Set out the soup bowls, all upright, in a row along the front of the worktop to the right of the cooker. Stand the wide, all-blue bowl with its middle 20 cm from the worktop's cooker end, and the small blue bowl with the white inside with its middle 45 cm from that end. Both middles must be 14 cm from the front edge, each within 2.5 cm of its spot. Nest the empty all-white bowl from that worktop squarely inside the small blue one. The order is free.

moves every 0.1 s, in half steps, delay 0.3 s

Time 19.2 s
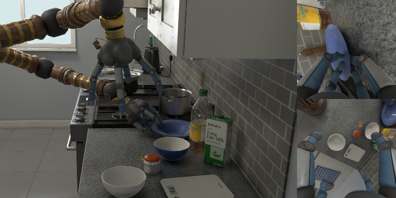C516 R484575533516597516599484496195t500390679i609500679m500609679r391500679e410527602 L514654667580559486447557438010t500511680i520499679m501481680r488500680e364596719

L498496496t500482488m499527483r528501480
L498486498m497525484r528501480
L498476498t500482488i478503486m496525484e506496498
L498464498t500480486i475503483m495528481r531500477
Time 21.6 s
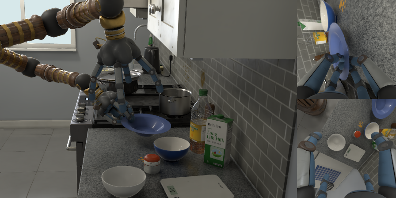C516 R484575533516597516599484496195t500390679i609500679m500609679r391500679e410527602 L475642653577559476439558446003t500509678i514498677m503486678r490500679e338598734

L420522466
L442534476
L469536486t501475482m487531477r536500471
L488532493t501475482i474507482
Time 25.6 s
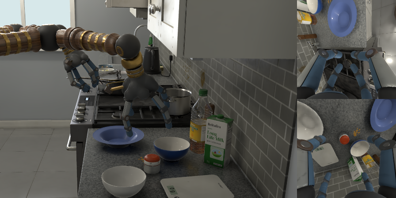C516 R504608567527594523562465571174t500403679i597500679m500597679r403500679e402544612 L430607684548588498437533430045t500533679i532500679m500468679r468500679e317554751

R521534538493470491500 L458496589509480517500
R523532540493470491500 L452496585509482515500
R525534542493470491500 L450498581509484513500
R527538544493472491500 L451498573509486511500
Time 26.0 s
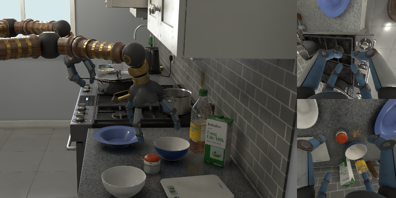C516 R510616575527594523542467585174t500403679i597500679m500597679r403500679e402552613 L422607705536593510444530423045t500533679i532500679m500468679r468500679e308546752

R529538548493472491500 L458498561508490507500
R531538550493474491500 L469498544504494504500e470500500
R531536548492476493500 L478498527502496504500e488504499
R524526536496484494500 L489498511
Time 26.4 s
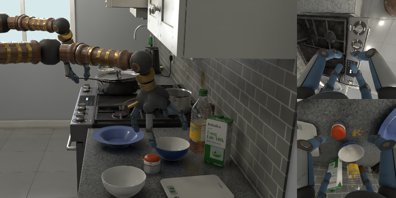C516 R516625586527594523519471594174t500403679i597500679m500597679r403500679e402558612 L411607722528594519449531419045t500533679i532500679m500468679r468500679e297541753

R514516523498492496500
R505506510500496498500 L498498494502500500500
hold
hold
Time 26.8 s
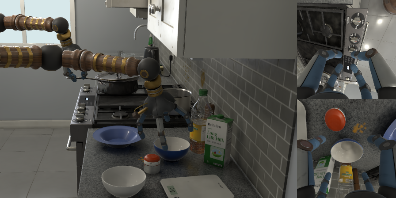C516 R522631595527594522506475597174t500403679i597500679m500597679r403500679e403562611 L408607726526595519450530419045t500533679i532500679m500468679r468500679e294541752

hold
hold
hold
R498498494
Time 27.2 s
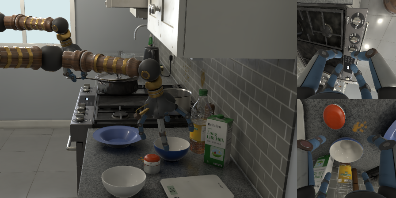C516 R522631595527593523505475597174t500403679i597500679m500597679r403500679e403563611 L408607726526595520450531419045t500533679i532500679m500468679r468500679e294541752

R498496494
L498496498
hold
hold
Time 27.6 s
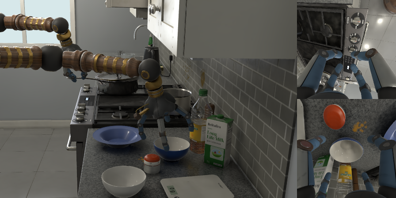C516 R522631595527593523505475597174t500403679i597500679m500597679r403500679e403562611 L408607726526595520450531419045t500533679i532500679m500468679r468500679e294541752

hold
R502510500
R506524502
R512540507
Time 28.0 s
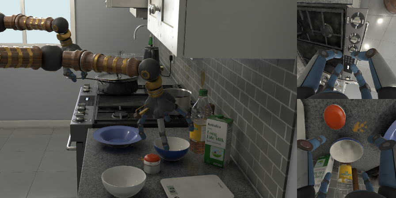C516 R522631595527593523505475597174t500403679i597500679m500597679r403500679e403562611 L408607726526595520450531419045t500533679i532500679m500468679r468500679e294541752

R515550509
R515552509
R515546509t500504500i497500500m500497500r503500500
R509538509t500506500i495500500m500495500r505500500e507530484
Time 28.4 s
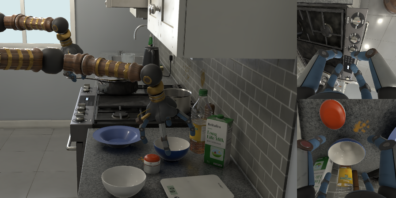C516 R524640597527594523505475597174t500403679i597500679m500597679r403500679e405566608 L408607726526595520450531419045t500533679i532500679m500468679r468500679e294541752

R508528507i495500500m500495500r505500500
R508524505t500501500i496500501m500496501r504500501
R506520502t500505501i490500502m500490502r510500502
R502510500t500501500i499500500m500499500r501500500
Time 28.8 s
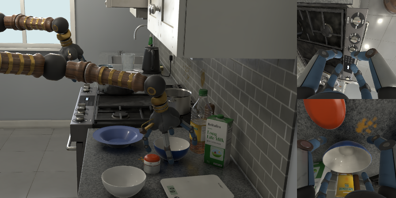C516 R528649599527594523505475597164t500409679i593500679m500593679r407500679e407572605 L408607726526595520450531419045t500533679i532500679m500468679r468500679e294541752

Rt500501500i494500500m500494500r506500500
R498498498t500498499i504500499m500504499r496500499
Rt500503499i497500499m500497499r503500499
Rt500505499i497500499m500497499r503500499
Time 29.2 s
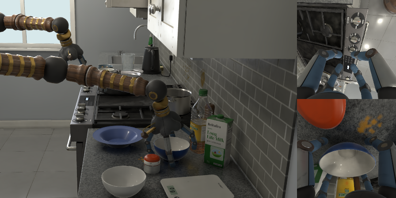C516 R529652600527594523505475597157t500411679i588500680m500588680r412500680e408573604 L408607726526595520450531419045t500533679i532500679m500468679r468500679e294541752

Rt500506500r504500500
Rt500504500i495500500m500495500r505500500
Rt500503500i494500500m500494500r506500500
Rt500502500i494500500m500494500
